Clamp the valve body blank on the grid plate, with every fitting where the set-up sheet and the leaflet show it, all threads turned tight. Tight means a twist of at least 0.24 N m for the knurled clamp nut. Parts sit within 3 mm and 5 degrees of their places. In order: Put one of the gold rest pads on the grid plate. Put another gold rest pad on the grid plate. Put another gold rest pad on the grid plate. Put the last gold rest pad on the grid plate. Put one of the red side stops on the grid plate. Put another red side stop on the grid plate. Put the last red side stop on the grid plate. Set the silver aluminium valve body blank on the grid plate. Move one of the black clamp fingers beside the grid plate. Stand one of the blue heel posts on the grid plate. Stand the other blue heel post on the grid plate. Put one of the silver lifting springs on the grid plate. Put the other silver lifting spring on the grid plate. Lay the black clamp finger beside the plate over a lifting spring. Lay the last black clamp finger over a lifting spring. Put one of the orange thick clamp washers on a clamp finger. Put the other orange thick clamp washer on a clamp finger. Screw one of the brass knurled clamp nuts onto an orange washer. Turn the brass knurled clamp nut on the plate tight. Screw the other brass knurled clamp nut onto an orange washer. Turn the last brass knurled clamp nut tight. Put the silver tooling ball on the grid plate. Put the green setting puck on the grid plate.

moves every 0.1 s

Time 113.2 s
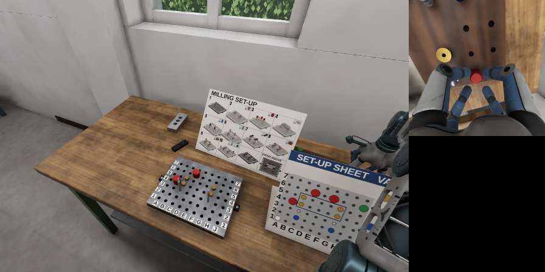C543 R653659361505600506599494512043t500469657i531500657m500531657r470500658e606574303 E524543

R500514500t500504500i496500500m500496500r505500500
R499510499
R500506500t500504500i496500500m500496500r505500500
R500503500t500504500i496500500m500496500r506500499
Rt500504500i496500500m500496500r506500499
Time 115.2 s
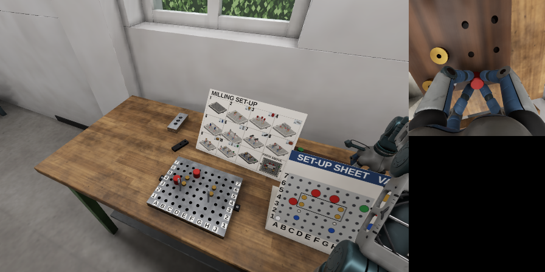C543 R656664362504600506599495514024t500478657i522500656m500521657r479500657e609577305 E524543

R522500500
R524500500500499499500
R526500500
R526500500500499499500
R523500500501499499500
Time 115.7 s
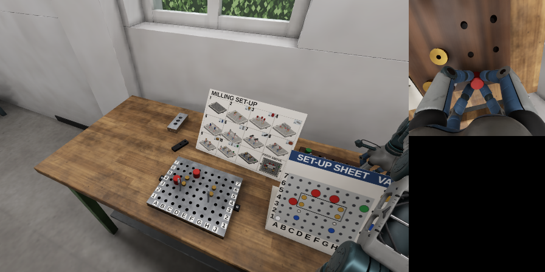C543 R666664362504600506599495516024t500478656i522500656m500521657r479500657e616585307 E524543

R520500500501499499500
R516500500
R514500500
R510500500500500499500
R507500499
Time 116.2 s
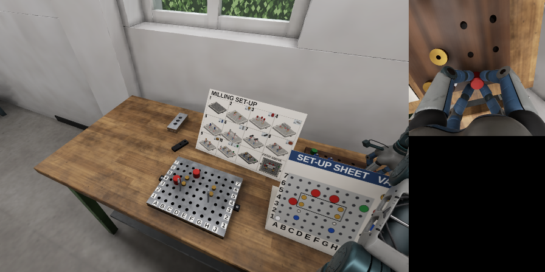C543 R673664363504600506598495518024t500478656i522500656m500521656r479500657e620592308 E524543

R501499499
R496499499t500511495i484499492m500483492r518499491
R496499499500500500500t500504499i494500498m500494498r506500498
Rt500499500i501500500m500501500r499500500
Rt500497500i503500500m500503500r497500500
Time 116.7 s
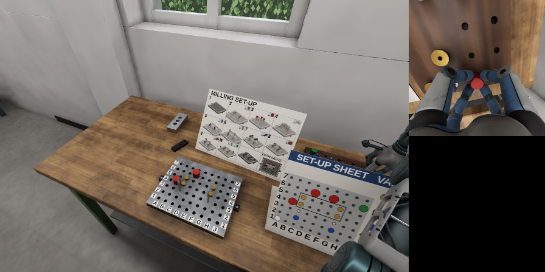C543 R672664362505600506598494518026t500477657i523500657m500523657r478500658e619590307 E524543

R499500499t500495499i505500499m500505499r495500499
Rt500493500i507500500m500507500r492500500
Rm500507500r494500500
Ri503500501m500504501
Rm500501500
